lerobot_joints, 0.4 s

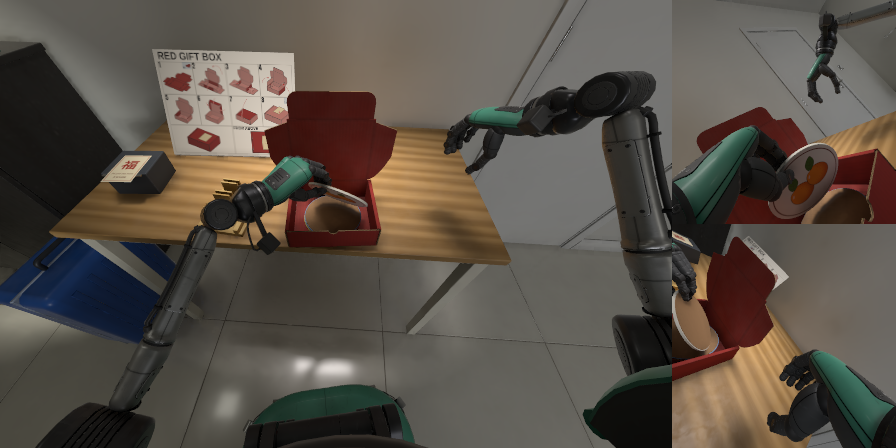R joints 30 45 7 110 59 -82 -6, 545 -331 954, 16 7 -99, 92 35 17, 47, tips 15 16 124, 21 78 125, 4 77 125, -12 78 121, -28 80 109. L joints 23 13 -22 107 65 -40 -42, 547 -37 896, 43 -60 -67, -39 55 -74, 0, tips 17 -41 123, 18 -57 125, 4 -52 125, -12 -49 121, -27 -53 109. Torso joints 203. Base. Camera 158 -10 1245, 63 -9 -77, -12 -99 2
{"right_j1.pos": 30.4, "right_j2.pos": 45.1, "right_j3.pos": 6.7, "right_j4.pos": 110.4, "right_j5.pos": 59.2, "right_j6.pos": -82.4, "right_j7.pos": -6.4, "right_grip.pos": 49, "right_thumb_x.pos": 15.0, "right_thumb_y.pos": 15.9, "right_thumb_z.pos": 124.2, "right_index_x.pos": 20.8, "right_index_y.pos": 77.8, "right_index_z.pos": 125.0, "right_middle_x.pos": 4.4, "right_middle_y.pos": 77.3, "right_middle_z.pos": 125.3, "right_ring_x.pos": -12.2, "right_ring_y.pos": 78.1, "right_ring_z.pos": 121.4, "right_little_x.pos": -27.9, "right_little_y.pos": 79.8, "right_little_z.pos": 109.1, "left_j1.pos": 23.0, "left_j2.pos": 13.2, "left_j3.pos": -21.6, "left_j4.pos": 107.3, "left_j5.pos": 65.0, "left_j6.pos": -39.8, "left_j7.pos": -42.4, "left_grip.pos": 0, "left_thumb_x.pos": 17.0, "left_thumb_y.pos": -41.2, "left_thumb_z.pos": 122.7, "left_index_x.pos": 18.5, "left_index_y.pos": -57.0, "left_index_z.pos": 124.5, "left_middle_x.pos": 3.6, "left_middle_y.pos": -52.0, "left_middle_z.pos": 125.3, "left_ring_x.pos": -12.5, "left_ring_y.pos": -49.1, "left_ring_z.pos": 121.1, "left_little_x.pos": -27.4, "left_little_y.pos": -52.5, "left_little_z.pos": 109.1, "t1.pos": 203.3, "forward.pos": 0.0, "left.pos": 0.0, "turn_left.pos": 0.0}

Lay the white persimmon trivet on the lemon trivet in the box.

{"right_j1.pos": 30.5, "right_j2.pos": 45.1, "right_j3.pos": 6.6, "right_j4.pos": 110.4, "right_j5.pos": 59.2, "right_j6.pos": -82.4, "right_j7.pos": -6.4, "right_grip.pos": 49, "right_thumb_x.pos": 15.0, "right_thumb_y.pos": 15.7, "right_thumb_z.pos": 124.2, "right_index_x.pos": 20.7, "right_index_y.pos": 78.0, "right_index_z.pos": 125.1, "right_middle_x.pos": 4.4, "right_middle_y.pos": 77.3, "right_middle_z.pos": 125.3, "right_ring_x.pos": -12.2, "right_ring_y.pos": 78.2, "right_ring_z.pos": 121.4, "right_little_x.pos": -27.9, "right_little_y.pos": 79.9, "right_little_z.pos": 109.1, "left_j1.pos": 23.5, "left_j2.pos": 14.7, "left_j3.pos": -22.3, "left_j4.pos": 107.1, "left_j5.pos": 60.6, "left_j6.pos": -43.3, "left_j7.pos": -38.0, "left_grip.pos": 0, "left_thumb_x.pos": 17.4, "left_thumb_y.pos": -40.8, "left_thumb_z.pos": 122.4, "left_index_x.pos": 20.0, "left_index_y.pos": -57.9, "left_index_z.pos": 124.9, "left_middle_x.pos": 3.4, "left_middle_y.pos": -53.2, "left_middle_z.pos": 125.4, "left_ring_x.pos": -12.5, "left_ring_y.pos": -50.1, "left_ring_z.pos": 121.1, "left_little_x.pos": -27.3, "left_little_y.pos": -54.5, "left_little_z.pos": 109.1, "t1.pos": 203.3, "forward.pos": 0.0, "left.pos": 0.0, "turn_left.pos": 0.0}
